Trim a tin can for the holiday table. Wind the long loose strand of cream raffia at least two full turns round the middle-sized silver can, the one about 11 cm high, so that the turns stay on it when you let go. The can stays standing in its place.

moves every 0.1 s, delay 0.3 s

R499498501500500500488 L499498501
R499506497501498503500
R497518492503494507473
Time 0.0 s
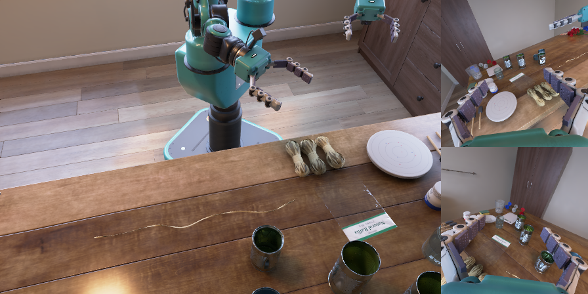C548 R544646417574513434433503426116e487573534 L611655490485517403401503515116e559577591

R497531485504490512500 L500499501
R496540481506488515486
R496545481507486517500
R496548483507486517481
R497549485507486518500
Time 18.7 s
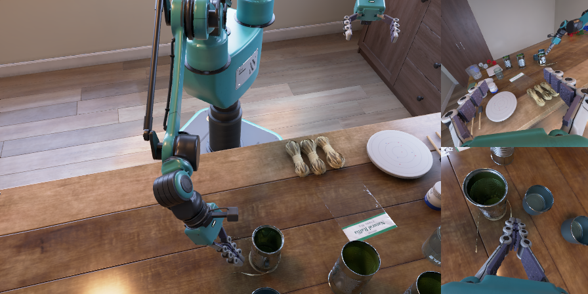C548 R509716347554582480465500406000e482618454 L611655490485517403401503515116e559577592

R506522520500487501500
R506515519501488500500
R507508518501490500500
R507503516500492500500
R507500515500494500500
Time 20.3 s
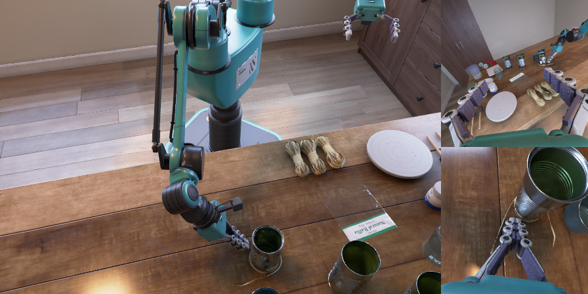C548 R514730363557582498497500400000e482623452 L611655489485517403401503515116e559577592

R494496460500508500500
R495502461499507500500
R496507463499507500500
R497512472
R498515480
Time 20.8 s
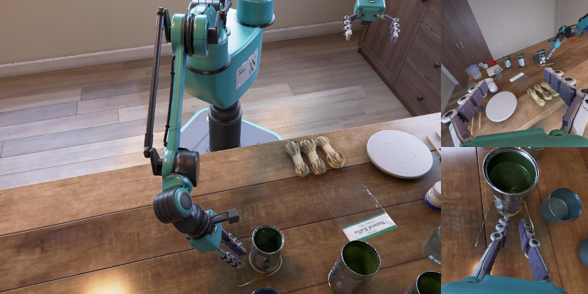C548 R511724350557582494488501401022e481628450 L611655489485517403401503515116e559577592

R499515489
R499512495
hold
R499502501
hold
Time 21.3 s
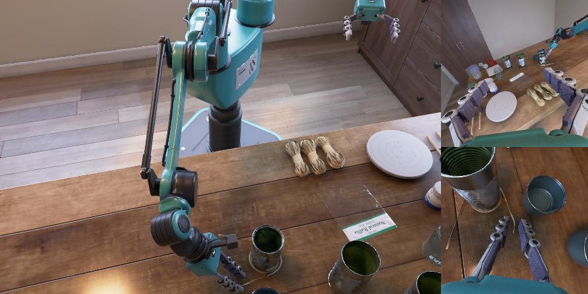C548 R510729338556582490482501402022e481644445 L611655489485518403401503515116e558577592

hold
R499502501500500500490
R499502501500500500490
R499502501500500500490
R500501501500500500488
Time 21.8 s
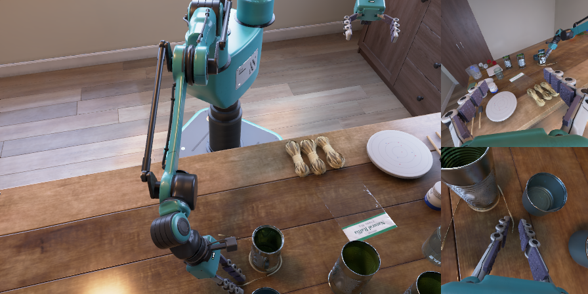C548 R510730338557582490482500402022e481646445 L611655490485517403401503515116e559577592

hold
hold
R500500501500500501500
hold
R500499502
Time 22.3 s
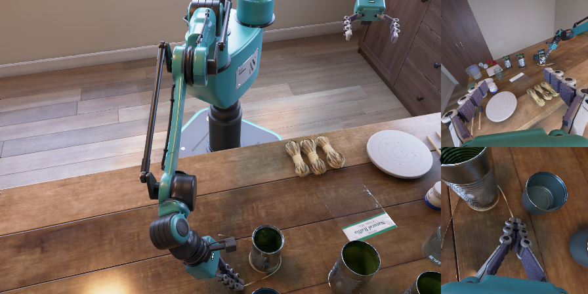C548 R510731338557581490482500402000e481646445 L611655489485517403401503515116e559577592

R500491507500503500500
R499484513500507500500
R499483524500511500500
R499488533500515500500
R502496538500516500500
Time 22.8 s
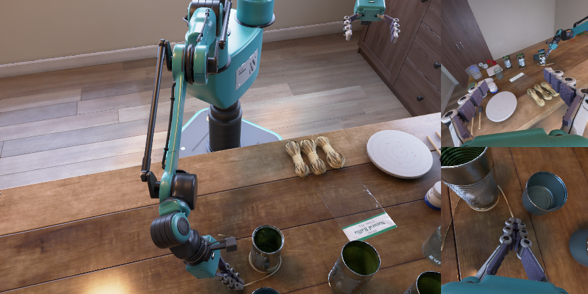C548 R510730338556582489480500402000e481645445 L611655489485518403401503515116e559577592

R504501538500516500500
R507504534500513500500
R508505529501511500500
R510505523501509500500
R510504518501507500500
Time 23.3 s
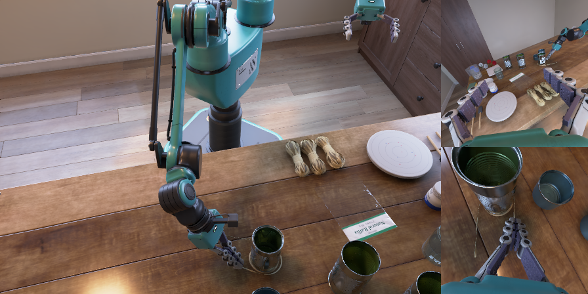C548 R510728351553582476460500408000e482622452 L611655490485517403401503515116e559577592

R507502511500505500500
R503500506
hold
hold
hold
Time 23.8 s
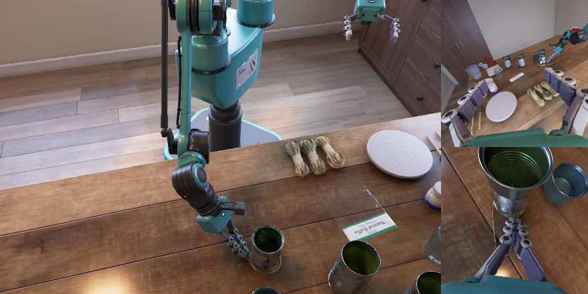C548 R514730359550582471449500414000e484615456 L611655490485517403401503515116e559577592

hold
hold
hold
R500498501500500500513
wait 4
R498492503500499500500
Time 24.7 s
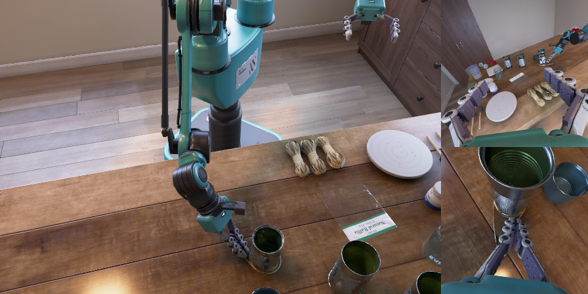C548 R514731360550582471449500414007e485615456 L611655490485517403401503515116e559577592

R495484505500497500509
R489478511500492500500
R482477519500486500500
R476485526500481500500
R474495529500478500500
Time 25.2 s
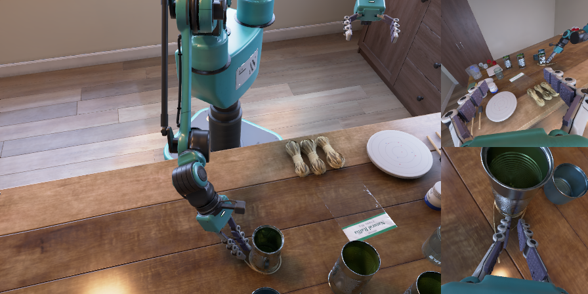C548 R513729360550582471450500413022e484614457 L611655489485517403401503515116e559577592

R476507526500481500500
R482515520500487500500
R489518513500493500500
R494517507
R498511504
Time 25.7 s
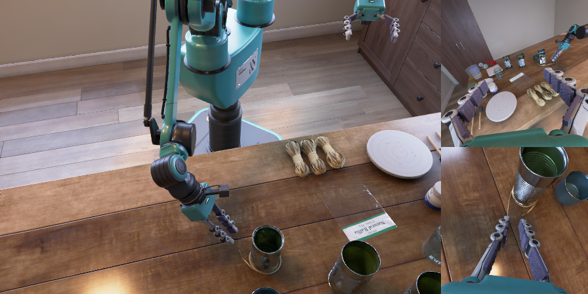C548 R504725369555582484473500404022e478611459 L611655490485517403401503515116e559577592

R499505502
hold
hold
R499502501501500500490
R499502501500500501490
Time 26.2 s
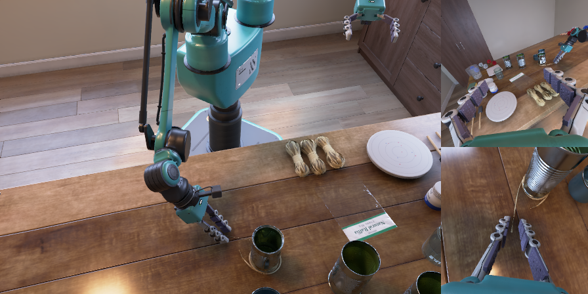C548 R501730372556582487479500402022e476615457 L611655490485517403401503515116e559577592

R500502501500500501490
R500502501500500501493
R500501501500500501494
R500501500500500500495
hold
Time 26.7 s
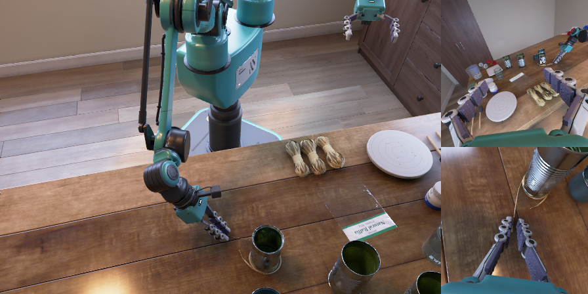C548 R501731372556582488479500402010e476615457 L611655490485517403401503515116e559577591

hold
R500500500
R500493497
R500484492
R500478485500499501500
R501477479500498500500
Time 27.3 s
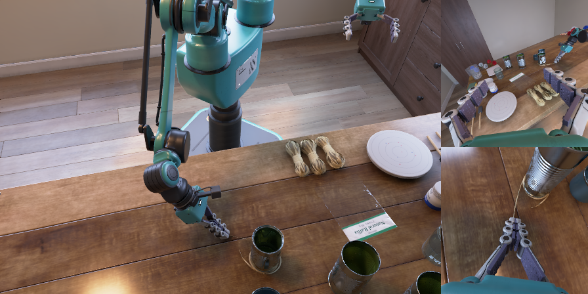C548 R501731372557582488479500402000e476615457 L611655490485517403401503515116e559577592

R503483472500498500500
R506491466500498500500
R510497463499498500500
R514500464499498500500
R518503467499498500500
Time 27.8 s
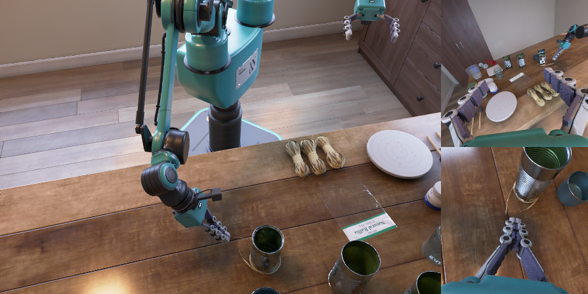C548 R502724365556582489481500402000e477615456 L611655490485517403401503515116e559577592

R520507472499498500500
R520510478499498500500
R519510483
R518509488499499499500
R516508492
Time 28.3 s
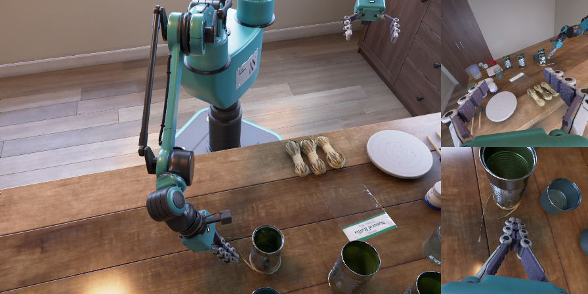C548 R508726351556582491484501401000e480628450 L611655490485517403401503515116e559577592

R512505495500499500500
hold
hold
hold
R494489507499500500522
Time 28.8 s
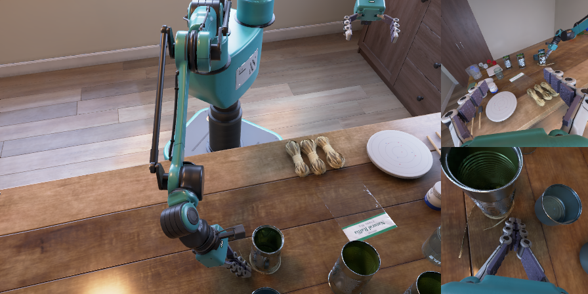C548 R515730345557582492486500401000e483637447 L611655490485517403401503515116e558577592

R488480514
R483477525
R481480534
R481488540
R481494543501499500500
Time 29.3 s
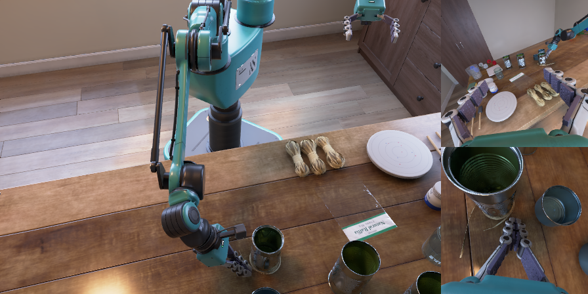C548 R514728346556582492486500401000e483634447 L611655489485517403401503515116e558577592

R482501543
R484506541
R487512533500499500500
R491515525
R495515516
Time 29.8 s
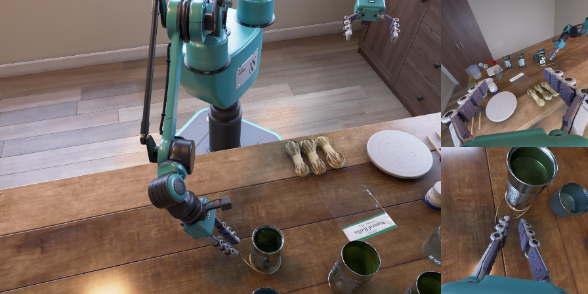C548 R506724361557582492487500401022e479618454 L611655490485517403401503515116e559577592

R497513509
R498508504
R499503502
hold
hold
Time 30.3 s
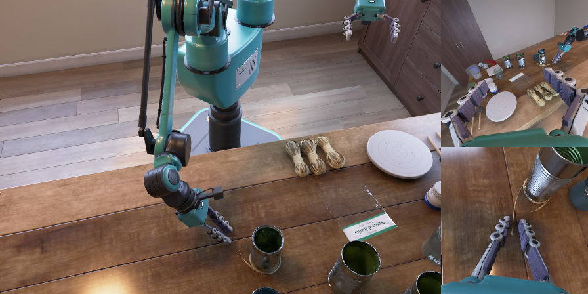C548 R503730371557582492487499401022e477616456 L611655489485517403401503515116e559577592

R499502501501500500490
R499502501501500501490
R499502501500500501490
R499502501500500501500
R500502501500500500488
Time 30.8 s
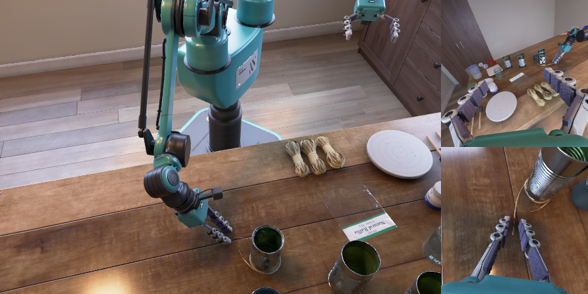C548 R503730371558581493488500401022e477617455 L611655490485517403401503515116e559577591

hold
hold
hold
R500501500
hold
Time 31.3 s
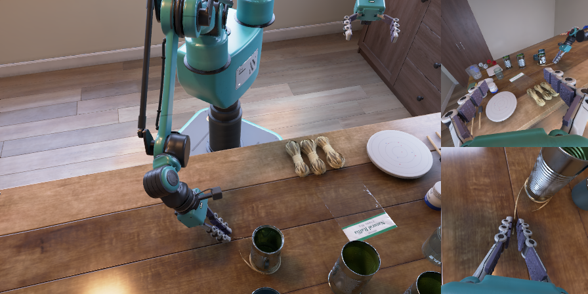C548 R502731372558581493488500401012e476617455 L611655490485517403401503515116e559577592

hold
hold
R500492496
R500484492
R500478487
R500478485
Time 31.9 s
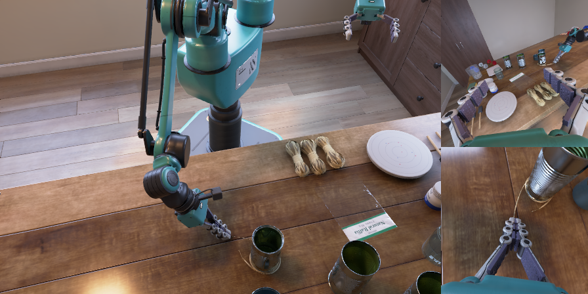C548 R502731372557582493488500401000e476617455 L611655490485517403401503515116e559577592

R500484488
hold
R500496498
hold
R500497501
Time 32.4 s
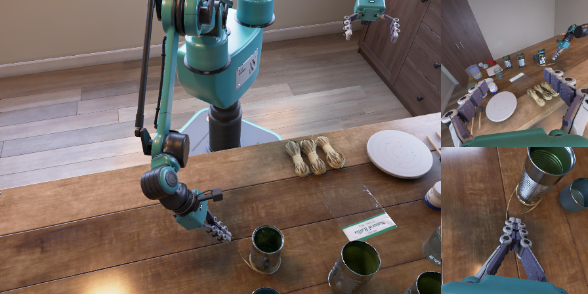C548 R502724366557582493488500401000e477616456 L611655490485517403401503515116e559577592

hold
R500497503500500503520
R501497505501499508500
R502497507501498514500
R504497509502498518500
R504498510502498521500
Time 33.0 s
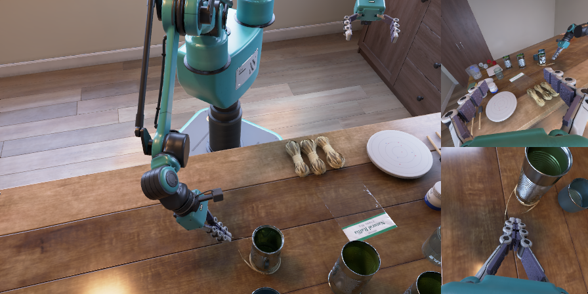C548 R502724366556583493488500401004e477616456 L611655489485517403401503515116e559577592

R503500510502498522500
R502503509502497522500
R501505507502497522500
R500507505502497521500
R500507504502498520500
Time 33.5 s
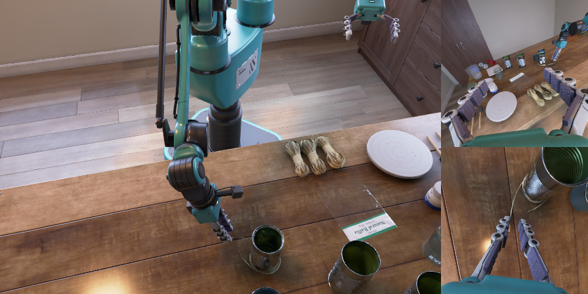C548 R504724369532595497491500400020e484610459 L611655490485517403401503515116e559577592

R499508503501498517500
R499509502501499512500
R500510502
R500510502
R500507502
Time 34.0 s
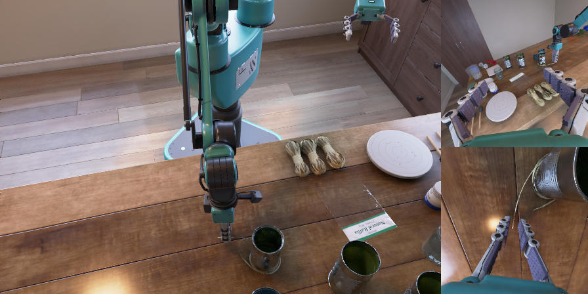C548 R504728371504600499495500400020e493610459 L611655489485517403401503515116e558577592

R500503501
hold
hold
R500501501500499500490
R500501501500499500490
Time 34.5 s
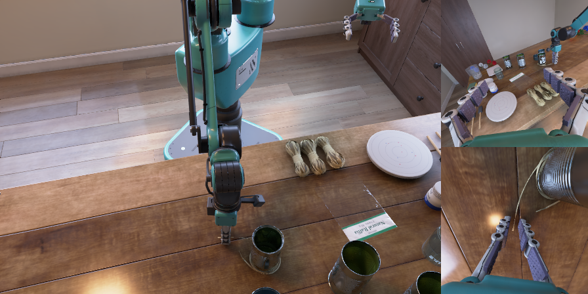C548 R504731371500600500495500400020e495613458 L611655490485517403401503515116e558577592

R500501501500500500490
R500501501500500500500
R500500501500500500491
hold
hold
hold
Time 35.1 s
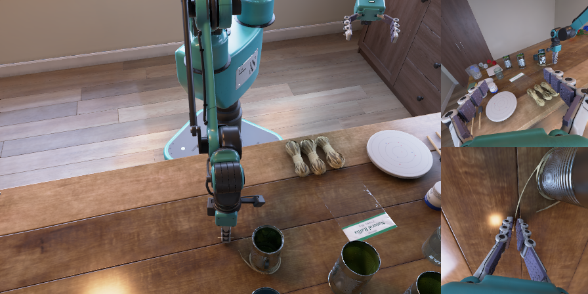C548 R504731371500600500495500400010e495613458 L611655490485517403401503515116e559577592

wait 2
R499491499500497500500
R499484495500494499500
R499480489500488499500
R499481484499482498500
R500487481499478498500
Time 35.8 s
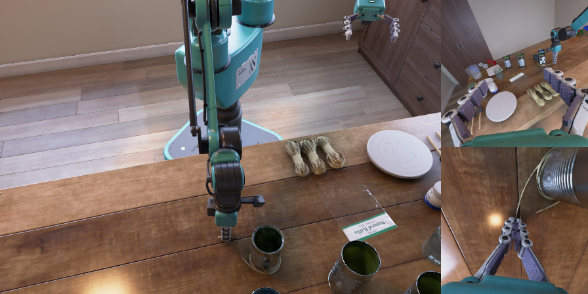C548 R504731371500600500496500400001e495613458 L611655490485517403401503515116e558577592

R500493479499477497500
R502496480499476497500
R503497480499476497500
R505498481499476498500
R505498482498476498500
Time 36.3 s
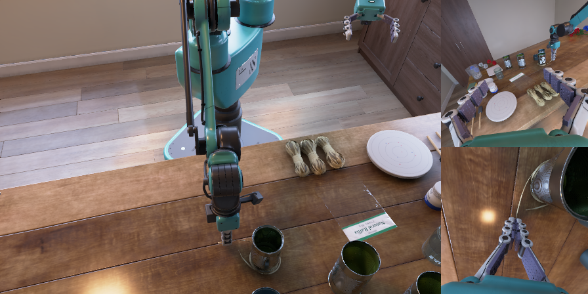C548 R504726364502600500520500402001e494614457 L611655490485517403401503515116e558577592

R507498483498476498500
R508498484498476497500
R509498485498477497500
R510498486498477497500
R510500487497477497500
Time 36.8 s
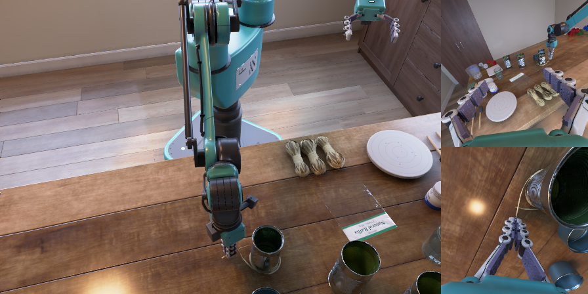C548 R506725356506600501553497415001e494622453 L611655489485517403401503515116e558577592

R511502488497476497500
R511505489497476497500
R512507490497476498500
R511508492497477498500
R511508494497477498500
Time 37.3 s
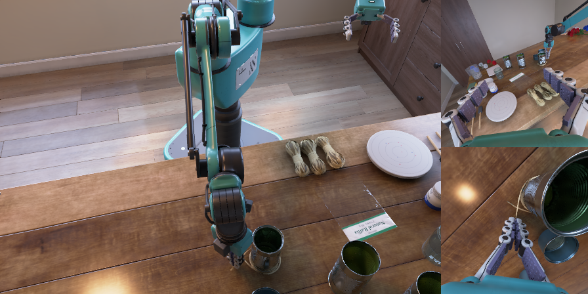C548 R510726349510600501578493438001e495629449 L611655490485517403401503515116e558577592

R509506496497481498500
R507504498498485498500
R504502499
R502500500499496499500
hold
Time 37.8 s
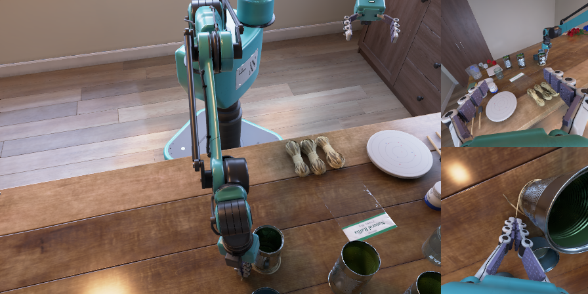C548 R515730346513599501594488468001e496637447 L611655489485517403401503515116e558577592

hold
hold
hold
hold
hold
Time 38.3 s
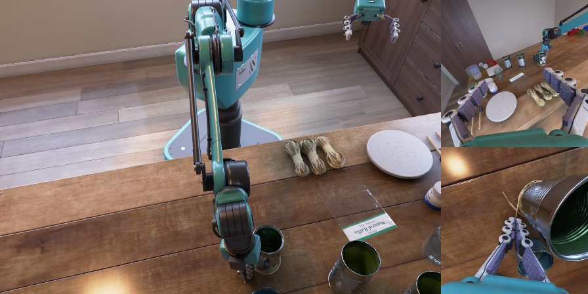C548 R516731345514599501596487476001e496639446 L611655490485517403401503515116e558577592

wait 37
R499498501500500500512
hold
hold
hold
R500496501
R499491501
R498484502
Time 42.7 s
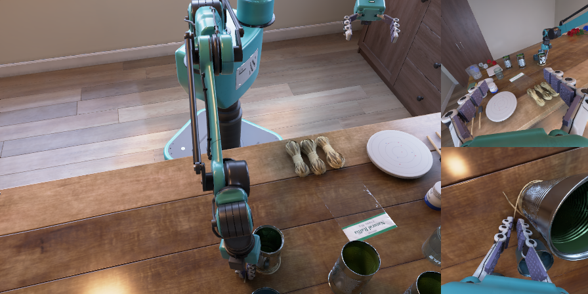C548 R516731345514599501596487476012e496639446 L611655490485517403401503515116e558577592

R496477503
R493471504501501500500
R490465506503504499500
R486459509505509498515
R481453514507513496500
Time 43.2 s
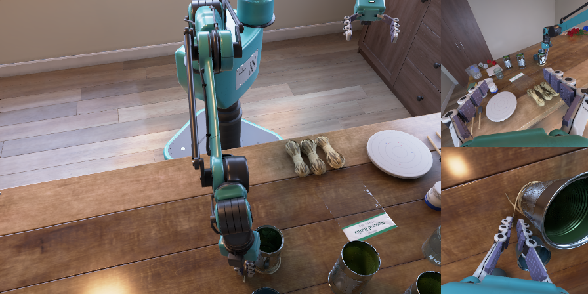C548 R515726345514599501596487476013e496636447 L611655489485517403401503515116e558577592

R476450519509515496535
R473450524510516495500
R473454526509515496527
R475462525508513496500
R480471522506510497500
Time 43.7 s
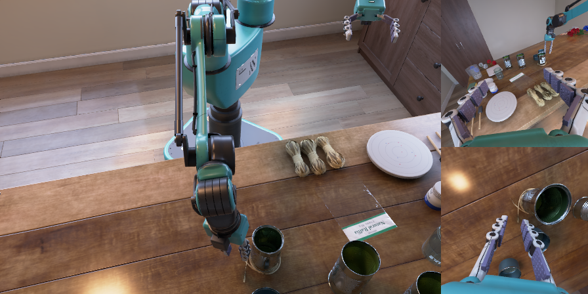C548 R508709350518598507591486460045e492627450 L611655490485517403401503515116e558577592

R488482514
hold
hold
hold
hold
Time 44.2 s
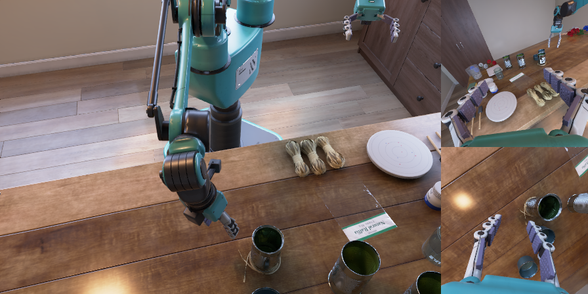C548 R499696358524596513583487445060e486616455 L611655490485517403401503515116e559577592

hold
hold
hold
hold
hold
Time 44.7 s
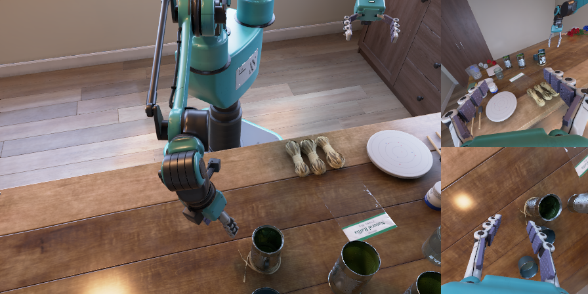C548 R499696358524596513583487445060e486616455 L611655489485517403401503515116e559577592

R499498502
hold
hold
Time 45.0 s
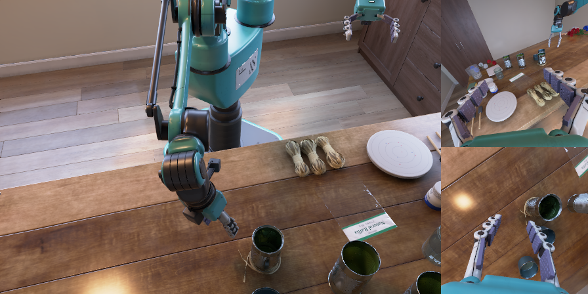C548 R499696358524596513583487445060e486616455 L611655489485517403401503515116e559577592

hold
R500498501
done
